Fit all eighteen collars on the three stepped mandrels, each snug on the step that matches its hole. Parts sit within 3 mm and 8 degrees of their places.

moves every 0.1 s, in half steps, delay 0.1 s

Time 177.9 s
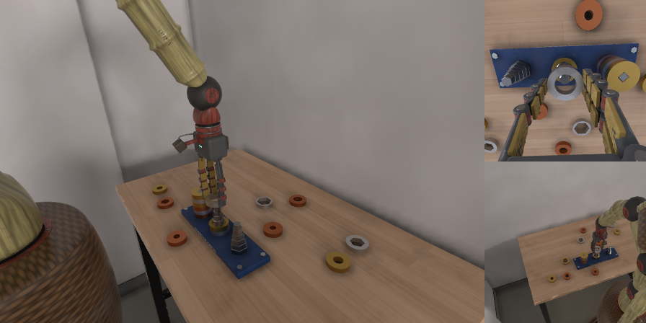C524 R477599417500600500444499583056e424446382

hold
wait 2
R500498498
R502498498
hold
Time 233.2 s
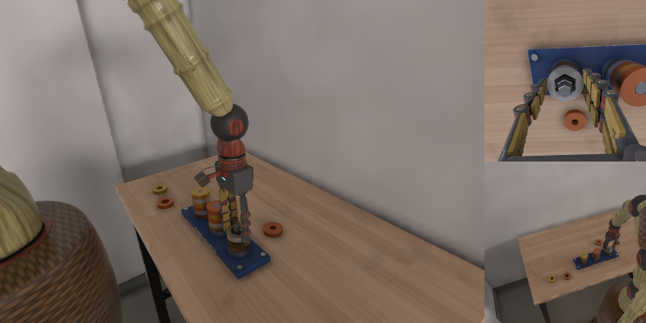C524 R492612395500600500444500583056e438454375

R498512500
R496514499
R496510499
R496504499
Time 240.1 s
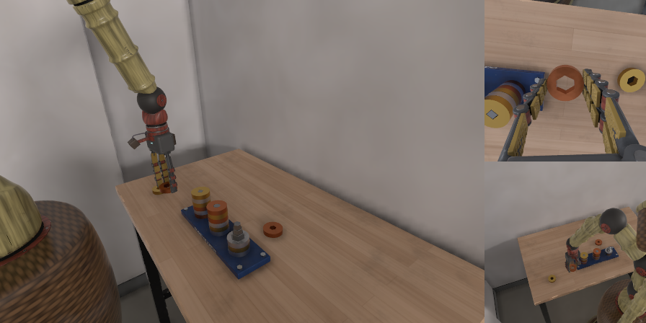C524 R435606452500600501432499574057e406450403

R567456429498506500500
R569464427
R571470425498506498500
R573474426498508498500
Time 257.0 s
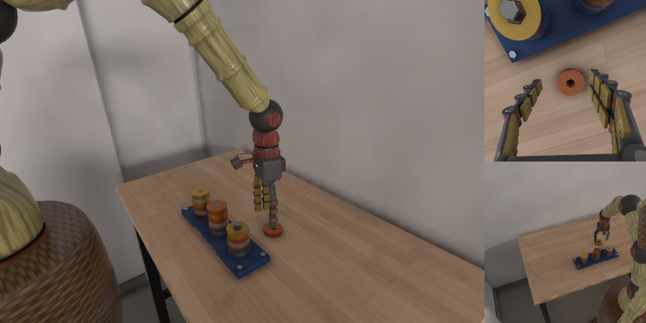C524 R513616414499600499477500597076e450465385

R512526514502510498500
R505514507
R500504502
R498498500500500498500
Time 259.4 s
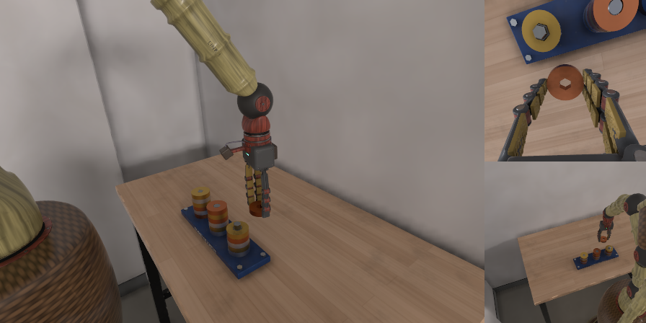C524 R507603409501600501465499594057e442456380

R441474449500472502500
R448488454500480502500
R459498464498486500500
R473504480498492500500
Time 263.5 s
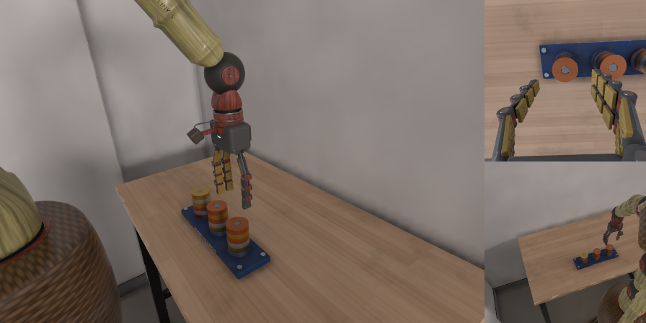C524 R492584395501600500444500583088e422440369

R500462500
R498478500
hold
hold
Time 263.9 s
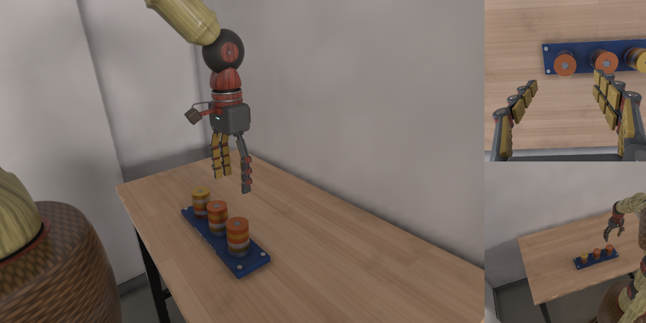C524 R492576395500600500444500583090e418437368

hold
hold
hold
R498496500
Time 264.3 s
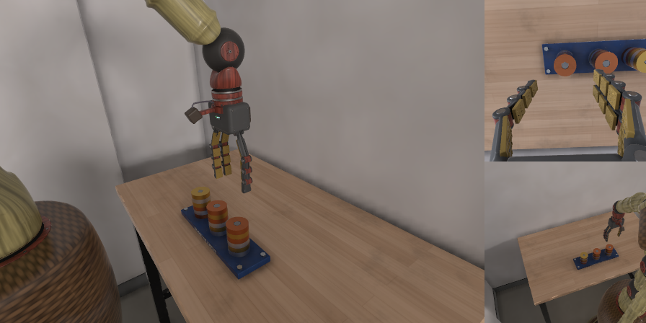C524 R492575395500600500444500583090e418437368

hold
hold
hold
hold
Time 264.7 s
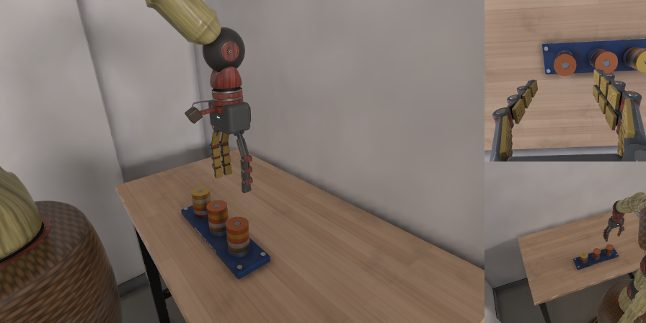C524 R492575395500600500444500583090e418437368

done
